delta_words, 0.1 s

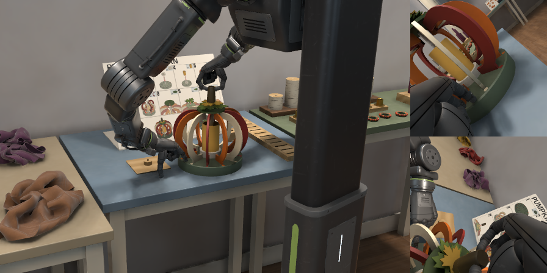R 24 437 1569, -1 100 0, -97 -1 24, 9, tips 13 24 91, 16 54 92, 5 38 53, -8 36 47, -18 35 42. L -86 648 1481, 22 96 18, -74 28 -61, 57, tips 13 8 103, 13 -87 104, 5 -36 62, -8 -33 56, -18 -33 50. Base. Camera 1472, 0 35 94, 100 -1 0

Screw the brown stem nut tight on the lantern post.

R right 1 down 3 cw 3 close 9t509524485i504477485m500500501r500499501l500500500 L down 7 near 1 tipnear 1 tipleft 1 close 15t501497501i502515503m500499500r500500500l500500500
